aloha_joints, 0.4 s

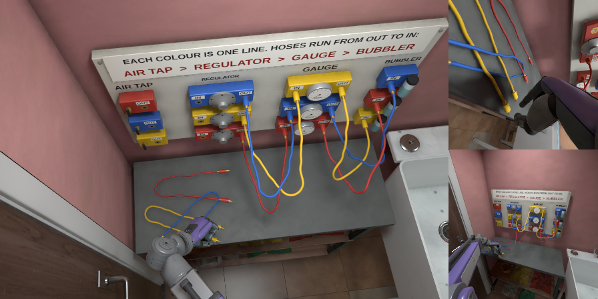R joints -28 76 66 -47 -83 51, 563 112 53, -30 -49 -82, 89 -45 -5, 1, tips 15 33 122, 16 62 122, 6 36 87, -8 32 78, -18 33 70. Torso joints 686. Base. Camera 327 128 1277, 38 -9 -92, -24 -97 0
[-0.489, 1.323, 0.066, -0.821, -1.448, 0.895, 0.01, 0.015, 0.033, 0.122, 0.016, 0.062, 0.122, 0.006, 0.036, 0.087, -0.008, 0.032, 0.078, -0.018, 0.033, 0.070, 0.686, 0.000, 0.000, 0.000]

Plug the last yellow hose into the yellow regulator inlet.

[-0.500, 1.334, 0.061, -0.794, -1.432, 0.917, 0.13, 0.015, 0.025, 0.122, 0.015, 0.070, 0.123, 0.006, 0.036, 0.087, -0.009, 0.031, 0.078, -0.018, 0.032, 0.071, 0.687, 0.000, 0.000, 0.000]
